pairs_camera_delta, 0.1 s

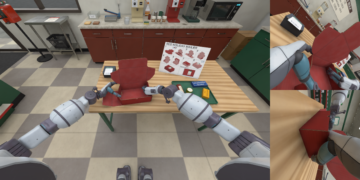R 116 -17 875, -9 -28 96, -99 12 -6, 9, tips 22 41 153, 30 72 154, 6 69 154. L -123 -17 826, 98 8 18, 9 67 -73, 119, tips 10 30 141, 30 -111 154, 5 -148 142. Base. Head 0 52. Camera 717, 0 -62 -79

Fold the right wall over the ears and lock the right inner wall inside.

R: position x=+0 y=+2 z=+5 rotation rx=+0.0 ry=-0.6 rz=-0.8 grip=-9 thumb thumb_x=+1 thumb_y=+12 thumb_z=-3 index index_x=+0 index_y=-5 index_z=-1 middle middle_x=+0 middle_y=-5 middle_z=-2 | L: position x=+1 y=+3 z=+2 rotation rx=+0.6 ry=+0.1 rz=+0.0 thumb thumb_x=-5 thumb_y=-1 thumb_z=+0 index index_x=+0 index_y=+0 index_z=+0 middle middle_x=+0 middle_y=+1 middle_z=+1 | base forward=+0 left=+0 turn_left=+0.0
